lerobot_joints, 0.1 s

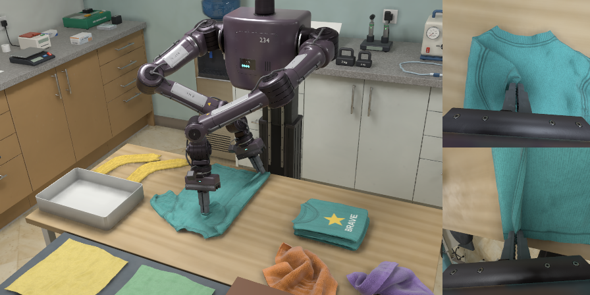R joints 73 23 -128 122 -24 -33 -15, 215 42 25, 0 46 -89, -1 -89 -46, 3. L joints 79 -8 -115 59 -68 -14 -16, 523 -34 28, 24 15 -96, 7 -99 -14, 3. Torso joints 812. Base. Camera 1670 667 985, -77 -42 -47, -45 89 -5
{"right_j1.pos": 73.0, "right_j2.pos": 23.1, "right_j3.pos": -127.8, "right_j4.pos": 121.7, "right_j5.pos": -24.3, "right_j6.pos": -33.0, "right_j7.pos": -15.2, "right_grip.pos": 3, "left_j1.pos": 79.0, "left_j2.pos": -8.3, "left_j3.pos": -115.0, "left_j4.pos": 58.8, "left_j5.pos": -67.8, "left_j6.pos": -13.7, "left_j7.pos": -16.3, "left_grip.pos": 2, "t1.pos": 811.6, "forward.pos": 0.0, "left.pos": 0.0, "turn_left.pos": 0.0}

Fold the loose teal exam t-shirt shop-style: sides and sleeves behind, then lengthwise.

{"right_j1.pos": 73.1, "right_j2.pos": 23.0, "right_j3.pos": -127.7, "right_j4.pos": 121.8, "right_j5.pos": -24.8, "right_j6.pos": -33.4, "right_j7.pos": -14.9, "right_grip.pos": 24, "left_j1.pos": 79.0, "left_j2.pos": -8.3, "left_j3.pos": -115.0, "left_j4.pos": 58.8, "left_j5.pos": -67.9, "left_j6.pos": -13.7, "left_j7.pos": -16.3, "left_grip.pos": 27, "t1.pos": 811.6, "forward.pos": 0.1, "left.pos": 0.0, "turn_left.pos": 0.0}
